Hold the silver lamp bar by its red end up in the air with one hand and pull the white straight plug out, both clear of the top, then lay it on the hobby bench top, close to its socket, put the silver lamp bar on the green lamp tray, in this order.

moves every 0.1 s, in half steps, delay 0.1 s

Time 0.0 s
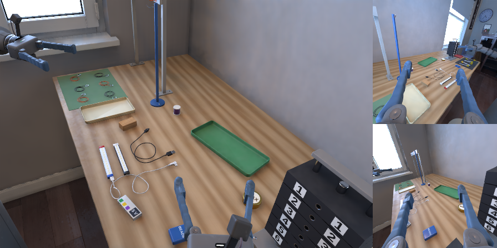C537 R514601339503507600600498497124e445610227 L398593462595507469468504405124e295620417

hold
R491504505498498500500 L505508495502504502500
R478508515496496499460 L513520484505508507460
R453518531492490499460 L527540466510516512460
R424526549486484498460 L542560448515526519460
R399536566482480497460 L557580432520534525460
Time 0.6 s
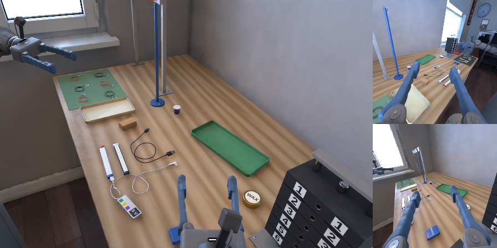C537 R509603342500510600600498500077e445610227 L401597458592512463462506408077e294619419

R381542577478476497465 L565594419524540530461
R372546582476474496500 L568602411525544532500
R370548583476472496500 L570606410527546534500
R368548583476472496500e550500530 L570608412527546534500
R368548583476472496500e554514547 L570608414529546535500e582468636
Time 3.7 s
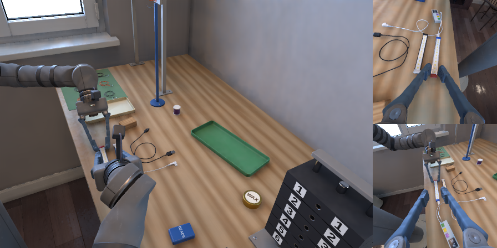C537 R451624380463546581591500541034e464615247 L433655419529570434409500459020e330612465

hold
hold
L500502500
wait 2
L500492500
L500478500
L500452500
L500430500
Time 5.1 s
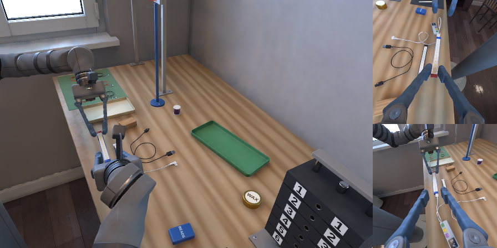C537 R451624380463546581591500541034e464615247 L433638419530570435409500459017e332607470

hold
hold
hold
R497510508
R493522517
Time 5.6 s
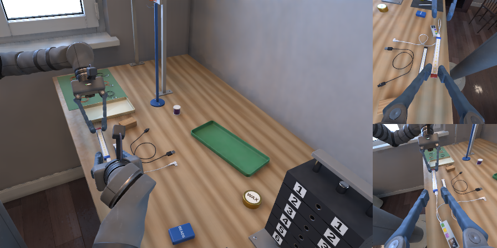C537 R451624380463546581591500541034e464615247 L433635419529570434409500459017e332607470

R488538528
R484548536502500498500
R482548536
R485538530
R491524521
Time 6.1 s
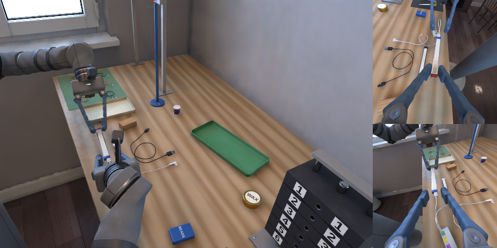C537 R448633387463545581591500542034e462620252 L433635419529570435409500459017e332607470

R494514513
hold
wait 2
R502500500500500500466
hold
hold
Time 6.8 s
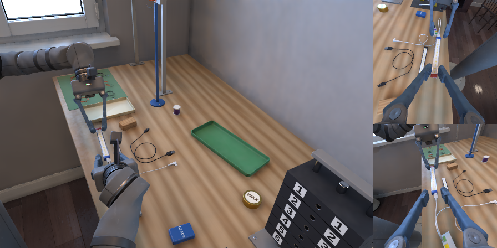C537 R447635389463545581591499541034e461623255 L433635419529570434409500459017e332607470

hold
hold
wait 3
R501500496
R503500490
R509500479
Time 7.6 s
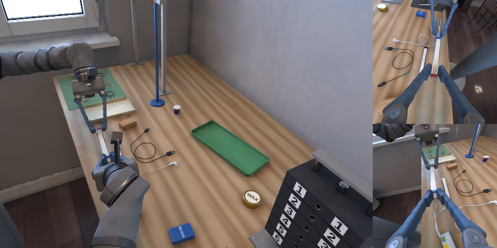C537 R447635389463545581591499541009e461622255 L433635419529570434409500459017e332607470

R515500470
R515500466498500500500
R512500472
R507500483
hold
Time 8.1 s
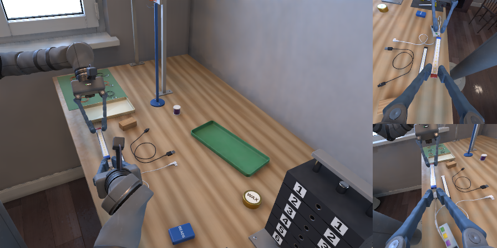C537 R449635384463545581591499541009e461619249 L433635419529570434409500459017e332607470

hold
R500500500
hold
R500502502
R497514508498500500500
R493530519494500497500
R487554534488500496500
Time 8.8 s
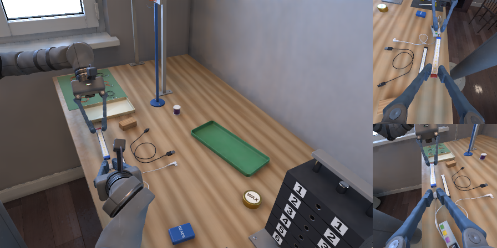C537 R450636383463545581591500542009e461619249 L433635419529570434409500459017e332607470

R483572544485500494500
R483578544485500494500
R486572536487500494500
R490554523
R496536512
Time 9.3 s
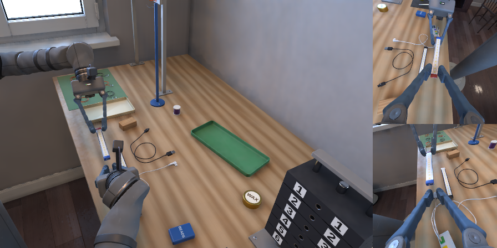C537 R446650391464554576591500542009e461625259 L433635419529570435409500459017e332607470

R499520504
R500510500498502498517
hold
R500500500500500500500
hold
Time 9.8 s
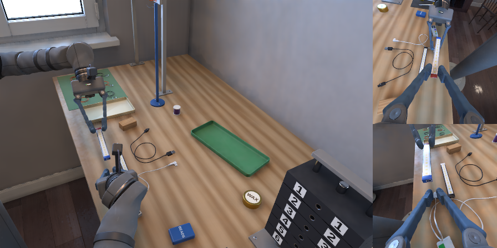C537 R446654393466556576591500541009e460626261 L433635419529570434409500459017e332607470

hold
R500500500
hold
hold
R501492496 L520500503500496500500
R503480490 L543500507500492500500
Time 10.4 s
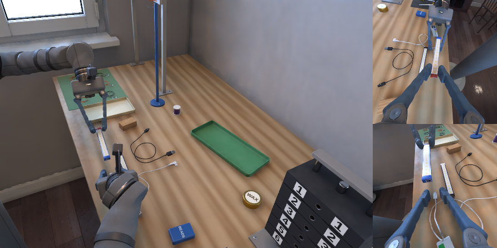C537 R446654393465556576591500542026e460626261 L433635419529570434409500459017e332607470

R509456479e509486483 L581502512500486500500
R515434468 L610504519500480500500
R521410453 L636504523500476498500e606542484
R527396443 L648504525500472498500e614538479
R530386436 L654504523500472498500e619532476
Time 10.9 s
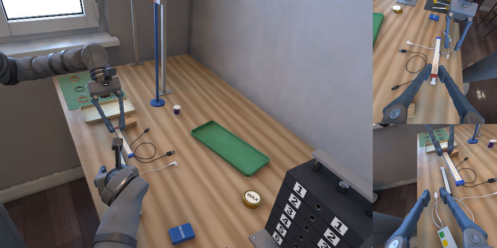C537 R448644387466556576591500541027e462622256 L450636422535569437413499450017e347612469

R528386435 L656504524502470498500e619522474
R525396441 L656504526502470498500e620514470
R519414452 L656504526502470498500e618508467
R513442468 L656504526500472498500e619502463
R509468483 L656504526500472498500e617494459
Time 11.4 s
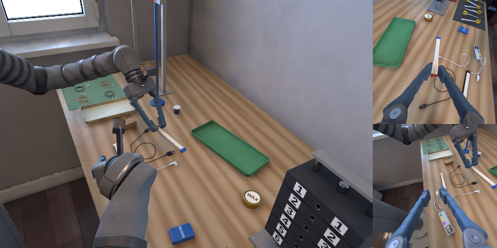C537 R454621374466556576591500541027e469609245 L484637427548569446425500434017e373617463

R503488492 L652508525502472498500e614488457
L646512524502472498500e608484454
L634518522502476498500e601480451
L624522521502478498500
L610526521502482498500
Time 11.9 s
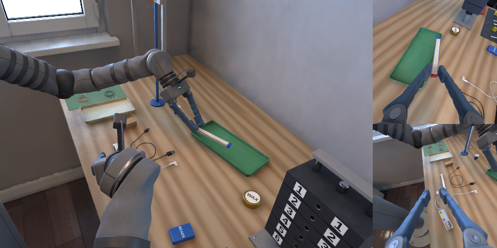C537 R455617372465556575591500542027e470606243 L516639432557569455439499421017e399613454

L595526516502486498500
L569522513500490498500
L543516509500492498500
L521508505
hold
